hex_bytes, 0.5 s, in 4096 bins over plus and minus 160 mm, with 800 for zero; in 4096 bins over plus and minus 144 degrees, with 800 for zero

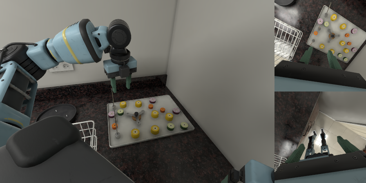R 246 352 70, 0 100 0, 82 0 -57, 110. L -66 270 429, -5 99 11, 88 -1 47, 50. Base. Head 35 34. Camera 553, 0 56 83, 100 0 0

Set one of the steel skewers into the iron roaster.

800800800800800800000B6171B95C7A6826A338B7800800800800800
